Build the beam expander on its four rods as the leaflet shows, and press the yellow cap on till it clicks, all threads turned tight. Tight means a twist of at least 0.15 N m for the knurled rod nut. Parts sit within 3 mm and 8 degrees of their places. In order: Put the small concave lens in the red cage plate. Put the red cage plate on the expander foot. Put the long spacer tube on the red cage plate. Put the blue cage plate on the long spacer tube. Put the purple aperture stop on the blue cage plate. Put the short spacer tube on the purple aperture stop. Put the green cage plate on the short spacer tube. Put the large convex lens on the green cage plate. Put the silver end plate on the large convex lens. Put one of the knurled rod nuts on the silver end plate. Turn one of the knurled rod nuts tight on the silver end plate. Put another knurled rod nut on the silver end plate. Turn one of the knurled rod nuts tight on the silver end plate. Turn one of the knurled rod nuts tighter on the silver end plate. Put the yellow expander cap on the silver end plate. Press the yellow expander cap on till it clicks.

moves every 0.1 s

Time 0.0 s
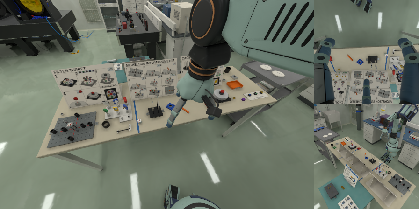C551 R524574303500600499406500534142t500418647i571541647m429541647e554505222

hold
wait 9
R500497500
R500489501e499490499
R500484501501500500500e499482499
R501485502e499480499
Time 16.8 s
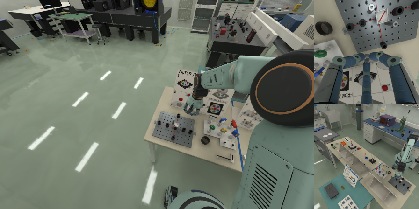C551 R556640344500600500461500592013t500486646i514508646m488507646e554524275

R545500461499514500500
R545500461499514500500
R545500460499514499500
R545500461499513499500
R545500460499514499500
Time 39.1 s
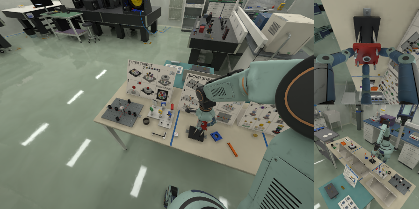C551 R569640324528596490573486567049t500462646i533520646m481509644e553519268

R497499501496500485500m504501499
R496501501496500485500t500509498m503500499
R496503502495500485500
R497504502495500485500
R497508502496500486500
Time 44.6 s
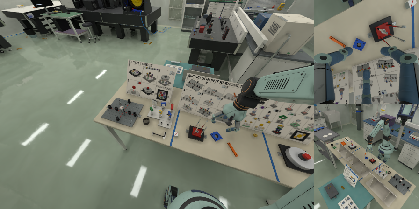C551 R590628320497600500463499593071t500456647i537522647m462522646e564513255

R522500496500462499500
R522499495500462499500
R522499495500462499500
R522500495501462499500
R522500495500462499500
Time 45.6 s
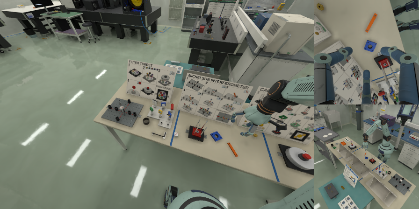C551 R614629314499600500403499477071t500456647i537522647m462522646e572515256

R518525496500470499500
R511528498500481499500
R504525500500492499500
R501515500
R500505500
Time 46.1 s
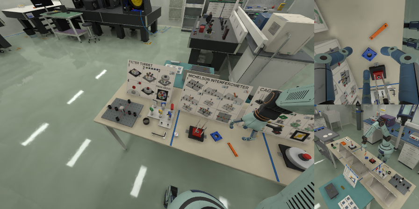C551 R618640313500600500411500454071t500456647i537522647m462522646e578520261

hold
hold
hold
B500498500
B501496500
B502493500
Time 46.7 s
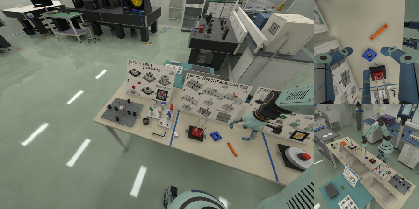C551 R618640314501600500411500454071t500456647i537522647m462522646e578520261

B502491500
B502489500
B503487500
B503485500
B503483500
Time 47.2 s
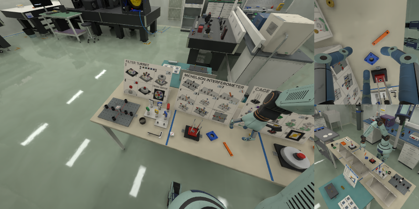C551 R618640313501600500411500454071t500456647i537522647m462522646e577520261

B504481500
B505478500
B505476500
B505475500
B506474501
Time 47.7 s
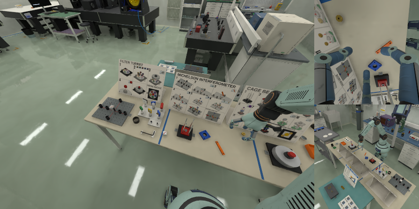C551 R618640314501600500411500454071t500456647i537522647m462522646e576520262

B506472501
B506470500
B506469500
B507467500
B508466500
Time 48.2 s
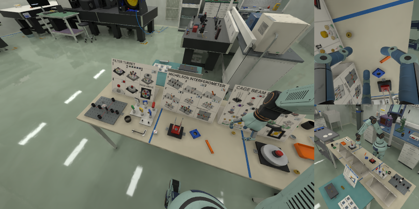C551 R618640313501600500411500454071t500456647i537522647m462522646e576520262

B508465500
B508463500
B507462500
B508462501
B508461501
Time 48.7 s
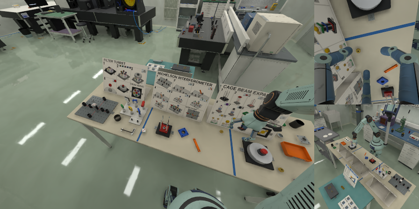C551 R618640314501600500411500454071t500456647i537522647m462522646e576520262

B508461500
B508461500
B509461500
B509459500
B509459500
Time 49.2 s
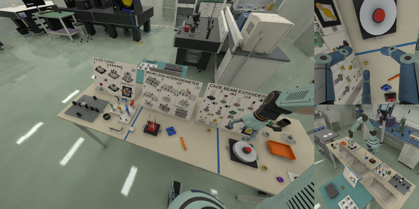C551 R618640313501600500411500454071t500456647i537522647m462522646e576520261

B508459500
B508459501
B508459501
B509460500
B509461500
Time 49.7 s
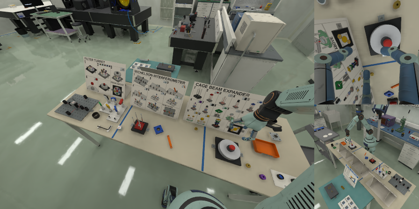C551 R618640314501600500411500454071t500456647i537522647m462522646e576520262

B508461500
B508462500
B508462500
B508464500
B507466500
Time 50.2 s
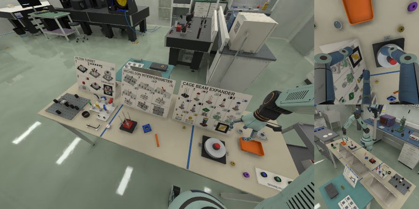C551 R618640314500600500411500454071t500456647i537522647m462522646e576520262

B507467501
B507468501
B506469500
B506470500
B506472500
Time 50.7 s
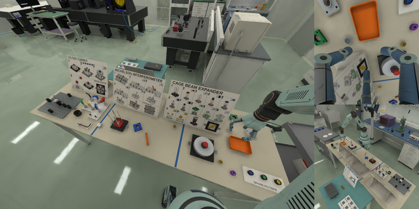C551 R618640314501600500411500454071t500456647i537522647m462522646e576520262

B506474500
B505476500
B505477500
B504479500
B504481500
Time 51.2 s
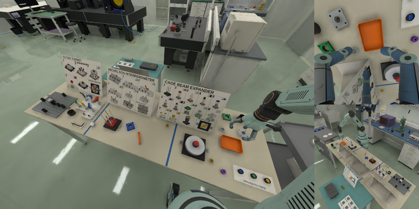C551 R618640313500600500411500454071t500456647i537522647m462522646e577520261

B504483500
B503485500
B502487500
B502489500
B502492500
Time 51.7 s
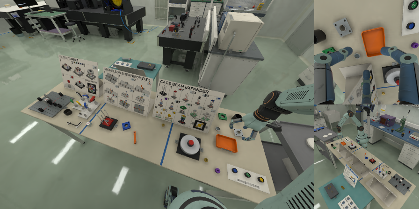C551 R618640314501600500411500454071t500456647i537522647m462522646e577520262

B501494500
B501496500
hold
hold
hold
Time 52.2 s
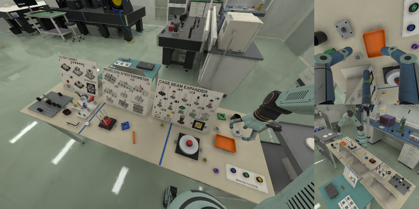C551 R618640313501600500411500454071t500456647i537522647m462522646e578520261

R508505513
R518511527
R527517539
R531519545
R533520547
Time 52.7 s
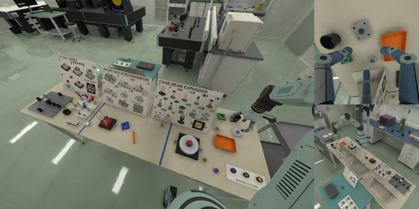C551 R630647331500600499411500454071t500456647i537522647m462522646e587531273

R534521549
R532520547
R531519545
R525516536
R518512526
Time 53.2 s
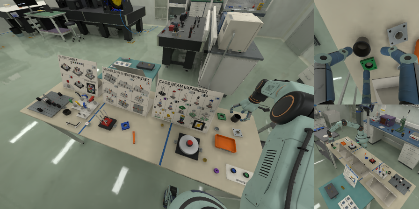C551 R646657353500600499411499454071t500456647i537522647m462522646e598558288

R509505514
R503501504
R501499500501500500500
hold
R500500500
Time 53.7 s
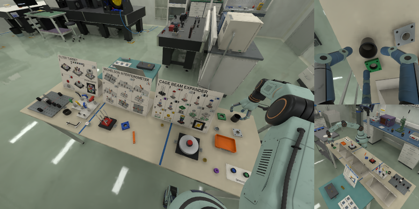C551 R648658355500600500411500454071t500456647i537522647m462522646e600563290

hold
R499503498
R500507496
R500512496
R500515499
R500513500
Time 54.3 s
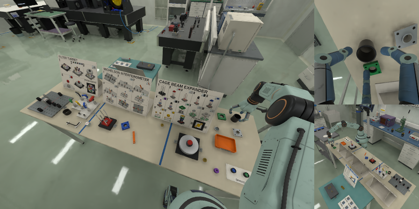C551 R647663354500600500411500454071t500456647i537522647m462522646e600564290

R500510500
R500505500
R500502500
hold
Rt500505500i496498500m504498500
hold
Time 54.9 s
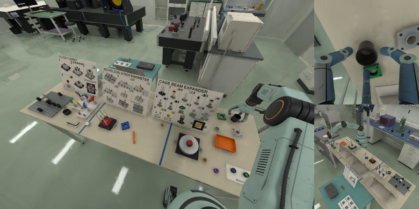C551 R647665354500600500411500454067t500459647i536521647m464521646e601566291

Rt500505500i496498500m504498500
Rt500505500i496497500m504498500
Rt500505500i496497500m504498500
Rt500505500i496497500m504498500
Rt500505500i496498500m504498500
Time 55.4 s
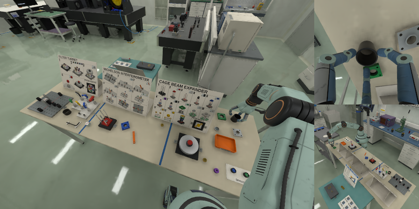C551 R647665354500600500411500454053t500466647i530517647m469518646e600566291

Rt500505500i496498500m504498500
Rt500500499i500501500m504498500
Rt500499500m504498501
Ri501499500m504498501
Ri500499500m504497500
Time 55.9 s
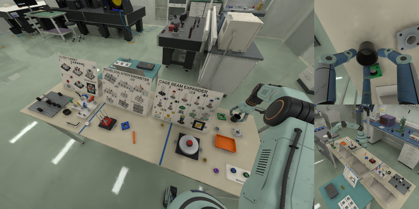C551 R647665354500600500411500454049t500466647i530518647m475515647e601566291

Rm505497500
Rm505497500
Rm505497500
Rt500502499i498499499m502499499
Rt500506498i493496498m505497497
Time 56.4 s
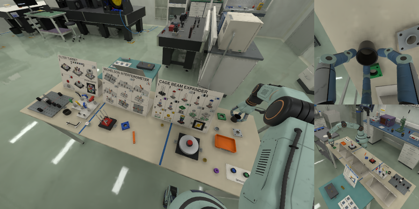C551 R647665354500600500411500454045t500467647i530518647m480512647e601566291

Rt500509497i489494496m509495495
Rt500510497i488493496m511494495
hold
hold
R500485500i489492497
R500468500
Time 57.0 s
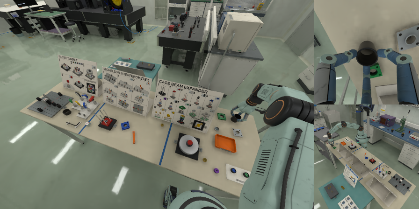C551 R647663354500600500411500454042t500468646i529517646m481511646e600564290

R500453500
R499445499
R496441498500500500500
R490443497
R480447495500499500500
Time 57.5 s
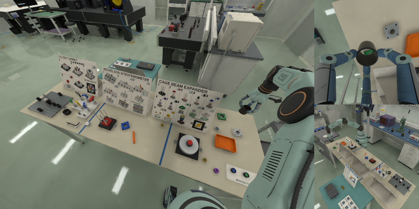C551 R645634354500600500411500454042t500468646i529517647m481511646e595550285

R470453492500498500500
R459463488499497500500
R451473486499497500500
R447485485499497501500
R444493485500497501500
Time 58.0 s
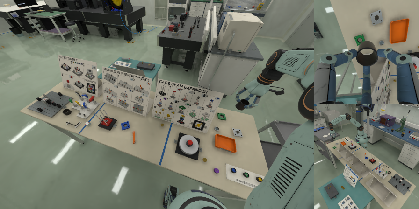C551 R623617348501600500413501450042t500468646i529517647m481511646e580530275

R442498484500496501500i488492496m509495497
R443500484499496500500
R443500484499497500500
R443500484499497501500
R443500484499496501500
